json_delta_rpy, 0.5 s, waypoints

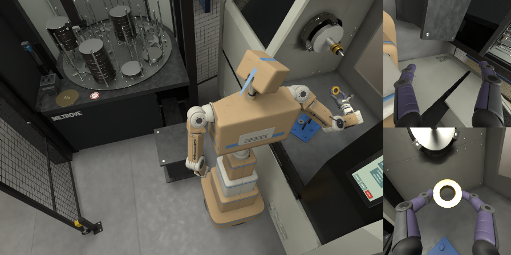R 182 -739 1150, 98 -18 -7, -19 -94 -27, 50, tips 0 -33 145, 0 34 146. L 146 267 776, 79 -12 -60, 59 40 70, 126, tips 0 75 146, 0 -74 147. Base. Camera -732 432 2433, 57 -9 -82, -24 -97 -6

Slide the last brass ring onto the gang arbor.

{"right": {"position": {"x": 40.5, "y": -30.6, "z": 161.9}, "rotation": {"roll": 3.9, "pitch": -34.0, "yaw": -4.3}, "grip": 0.28, "thumb": {"thumb_x": 0.0, "thumb_y": 35.4, "thumb_z": -13.8}, "index": {"index_x": 0.0, "index_y": -51.2, "index_z": -24.9}}, "left": {"position": {"x": 0.1, "y": 0.2, "z": -0.1}, "rotation": {"roll": 0.0, "pitch": 0.1, "yaw": 0.0}}}
